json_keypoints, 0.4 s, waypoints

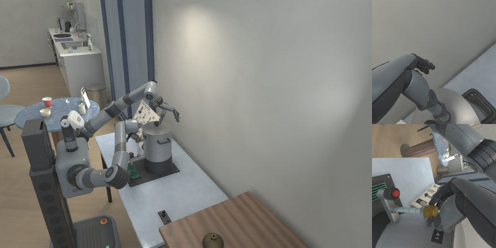R 429 20 270, 51 24 -82, -42 91 1, 23, tips 12 25 123, 25 64 123, 6 65 124, -13 40 59. L 631 -24 380, 0 0 -100, -100 0 0, 96, tips 17 13 122, 29 -106 123, 6 -107 125, -18 -107 121. Base. Camera 174 -1391 1115, 34 82 -46, 93 -38 2
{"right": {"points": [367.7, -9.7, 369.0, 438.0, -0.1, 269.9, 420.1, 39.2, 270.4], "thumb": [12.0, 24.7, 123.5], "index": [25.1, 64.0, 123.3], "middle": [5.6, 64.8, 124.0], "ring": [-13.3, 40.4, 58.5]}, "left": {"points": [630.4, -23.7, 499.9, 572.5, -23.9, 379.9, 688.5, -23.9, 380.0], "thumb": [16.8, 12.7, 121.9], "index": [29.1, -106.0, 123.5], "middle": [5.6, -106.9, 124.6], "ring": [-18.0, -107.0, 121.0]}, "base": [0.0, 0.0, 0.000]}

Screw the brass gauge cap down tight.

{"right": {"points": [369.2, -8.9, 371.4, 442.7, -6.2, 272.6, 420.1, 44.5, 272.8], "thumb": [12.4, 17.1, 122.5], "index": [26.2, 71.7, 123.6], "middle": [5.6, 72.8, 124.1], "ring": [-13.3, 40.2, 60.7]}, "left": {"points": [631.4, -23.7, 499.4, 573.4, -23.8, 379.4, 689.4, -23.9, 379.4]}}
